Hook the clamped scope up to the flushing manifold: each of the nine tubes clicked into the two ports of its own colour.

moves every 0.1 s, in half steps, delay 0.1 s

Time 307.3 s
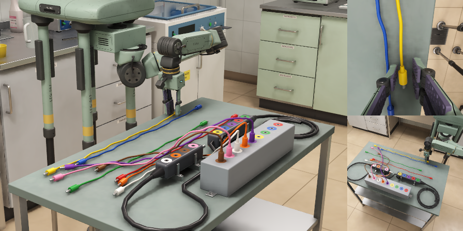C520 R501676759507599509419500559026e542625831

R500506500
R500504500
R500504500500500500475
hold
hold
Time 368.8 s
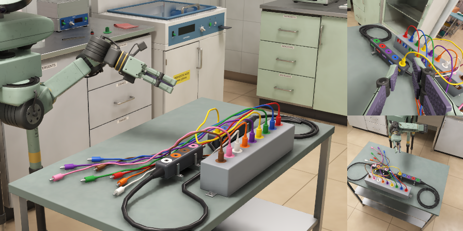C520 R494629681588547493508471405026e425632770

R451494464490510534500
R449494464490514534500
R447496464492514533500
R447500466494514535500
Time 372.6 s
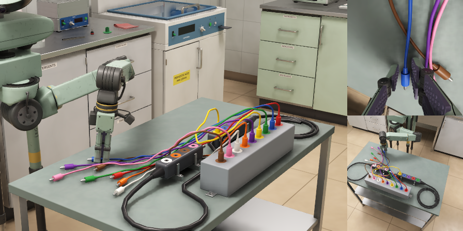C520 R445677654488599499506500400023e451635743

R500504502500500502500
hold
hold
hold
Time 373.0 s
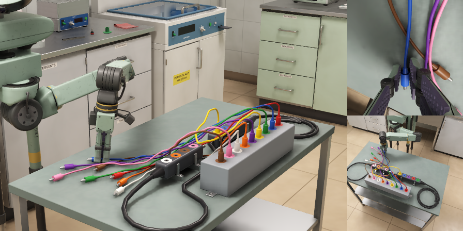C520 R445677654488599498505499400015e451635743

hold
R500502502
hold
hold
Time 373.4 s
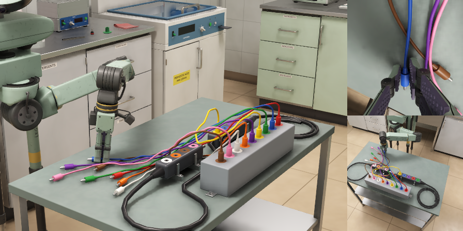C520 R445677654488599499505499400014e451635743

R500482502
R500456502500500498500
R506426499494502487500
R514410500487502473500
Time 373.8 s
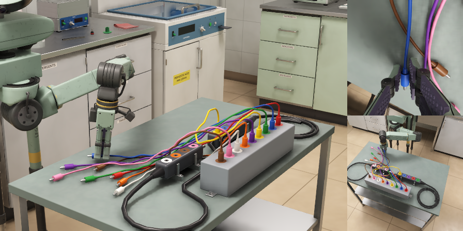C520 R445673654488599499505499400014e450633743

R524408501484502468500e476466519
R532416502484500466500e478474517
R544426500486498466500
R553432501486498466500
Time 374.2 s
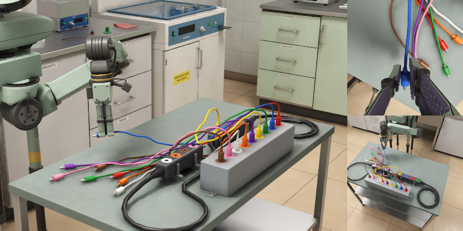C520 R450654654510599488503488401014e446625746

R561440504486498466500
R567444506487496463500
R571452505489494463500
R573458507490492465500
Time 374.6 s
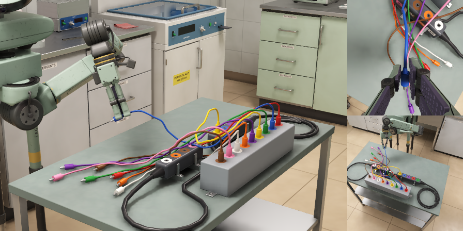C520 R463641655535591478500477403014e441623750

R580462510490490465500
R584466514491490463500
R585472518495488462500
R585476519495488462500
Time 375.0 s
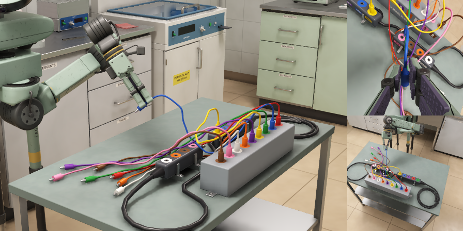C520 R480632657558578476500470405014e439622753

R587478521497488462500
R590480527499488462500
R587482531501488464500
R587486537501488464500
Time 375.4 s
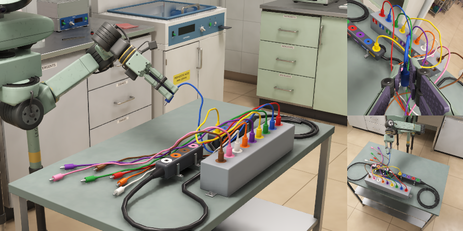C520 R498627661579559480500469405014e437624757

R588490543505490463500
R587496550507494463500
R586506558512500464500
R582516560514506466500
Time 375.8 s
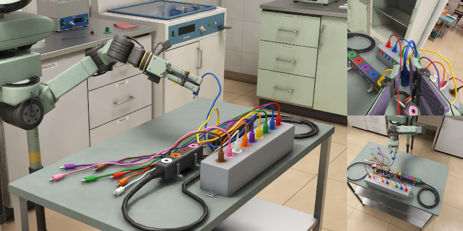C520 R517624670592536488498472404014e435628760

R572532559517512472500
R559548555517520476500e466572549
R546566545518528480500e456572550
R530580532516532486500
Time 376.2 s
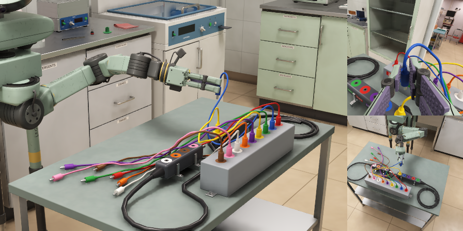C520 R533630682597517483485485402014e430641769

R519594520515532490500
R511596511511530493500e469560524
R505562505505518495500e480534515
R500524502
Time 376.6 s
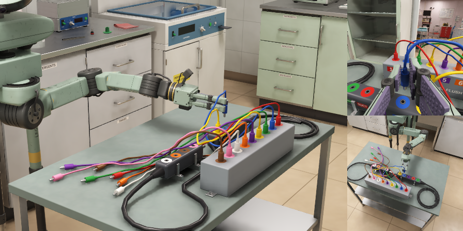C520 R538648687592512463463498407014e422656777

hold
hold
R500500500
hold
